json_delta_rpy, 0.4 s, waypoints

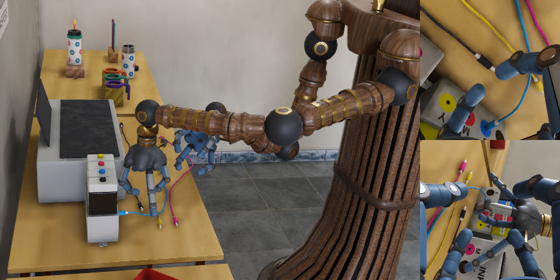R 677 31 137, 57 77 -27, 68 -26 68, 87, tips 0 -53 179, 54 0 179, 0 54 179, -53 0 179. L 845 86 55, 2 0 -100, -100 1 -2, 26, tips 0 23 163, 146 0 157, 0 -22 163, -144 0 160. Base. Camera 1213 1594 959, -33 -85 -41, -94 32 9

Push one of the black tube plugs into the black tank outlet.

{"right": {"position": {"x": 0.1, "y": 0.1, "z": 0.0}, "grip": 0.34, "thumb": {"thumb_x": 0.0, "thumb_y": 10.0, "thumb_z": 0.0}, "index": {"index_x": -9.7, "index_y": 0.0, "index_z": 0.1}, "middle": {"middle_x": 0.0, "middle_y": -8.7, "middle_z": 0.1}, "ring": {"ring_x": 9.9, "ring_y": 0.0, "ring_z": 0.1}}, "left": {"position": {"x": 4.4, "y": 0.4, "z": -48.6}, "rotation": {"roll": 0.0, "pitch": -3.5, "yaw": 1.4}, "thumb": {"thumb_x": 0.0, "thumb_y": -0.4, "thumb_z": 0.1}, "index": {"index_x": -0.2, "index_y": 0.1, "index_z": 0.2}, "middle": {"middle_x": 0.0, "middle_y": -0.7, "middle_z": 0.2}, "ring": {"ring_x": -3.2, "ring_y": 0.0, "ring_z": -3.2}}, "base": {"forward": 0.2, "left": 0.0, "turn_left": 0.0}}
